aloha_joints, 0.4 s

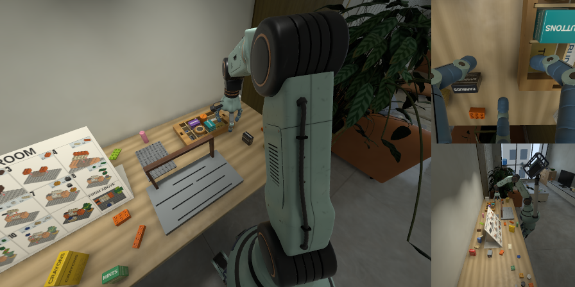R joints 26 20 94 4 59 4, 446 -219 1046, 0 1 -100, 84 -54 0, 79, tips 0 -47 146, 42 24 147, -41 24 147. Torso joints 281. Base. Head -36 49. Camera 35 164 1529, 53 -39 -75, -59 -80 0
[0.461, 0.353, 1.642, 0.074, 1.034, 0.071, 0.56, 0.000, -0.047, 0.146, 0.042, 0.024, 0.147, -0.041, 0.024, 0.147, 0.281, 0.000, 0.000, 0.000, -0.636, 0.850]

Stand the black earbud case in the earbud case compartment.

[0.540, 0.284, 1.776, 0.084, 0.971, 0.510, 0.56, 0.000, -0.047, 0.146, 0.041, 0.024, 0.147, -0.041, 0.024, 0.146, 0.281, 0.000, 0.000, 0.000, -0.635, 0.850]
